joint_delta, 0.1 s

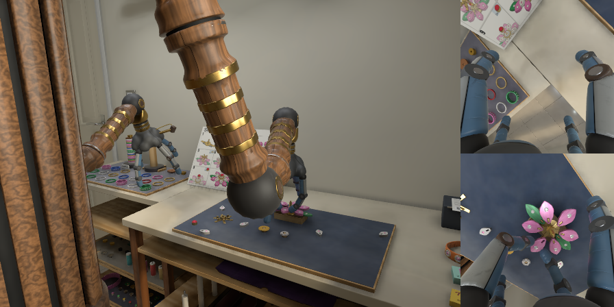R joints 42 16 -55 100 14 -108 108, 604 -203 72, 0 0 -100, -1 -100 0, 22, tips 0 -21 178, 127 0 172, 0 21 179, -126 0 172. L joints 6 0 10 120 5 -100 76, 582 354 144, 34 0 -94, 0 -100 0, 195, tips 0 110 179, 110 0 179, 0 -110 179, -110 0 179. Torso joints 491. Base. Camera -298 -603 470, 81 55 -21, 55 -83 -4

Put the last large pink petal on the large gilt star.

R501498500498498504498485t500504498i500500500m500494497r500500500
